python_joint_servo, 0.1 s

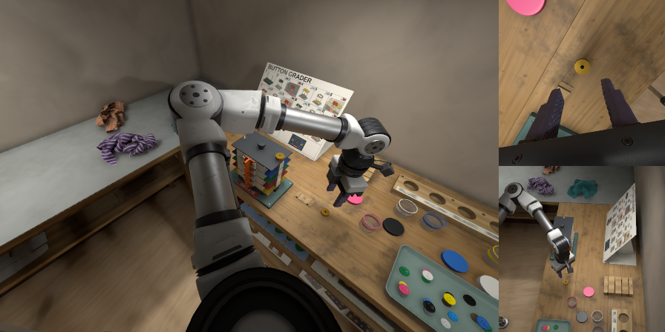R joints -34 109 93 120 75 78 -7, 616 -185 109, 0 1 -100, -97 -24 0, 46. Torso joints 603. Base. Head 10 47. Camera 248 13 594, 67 11 -73, 17 -99 0
arm.servo_j([-0.594, 1.907, 1.632, 2.088, 1.301, 1.363, -0.123])
arm.gripper.move(0.046)
torso.move(0.603)
base.move(0.000, 0.000, 0.000)
head.move(0.169, 0.822)

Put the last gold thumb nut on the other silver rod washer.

arm.servo_j([-0.576, 1.883, 1.713, 2.102, 1.363, 1.292, -0.338])
head.move(0.172, 0.821)
